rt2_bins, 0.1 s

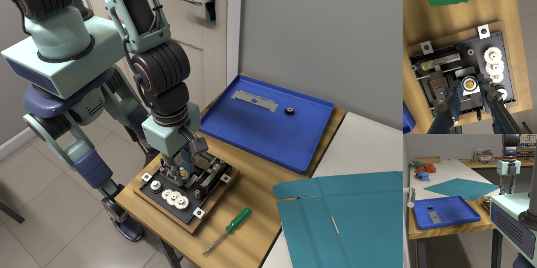R 454 -92 68, 0 -1 -100, -7 -100 1, 28. Base. Camera 701 -335 585, -40 52 -75, 84 54 -6

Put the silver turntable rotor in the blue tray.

0 128 128 132 128 128 128 254 128 128 128
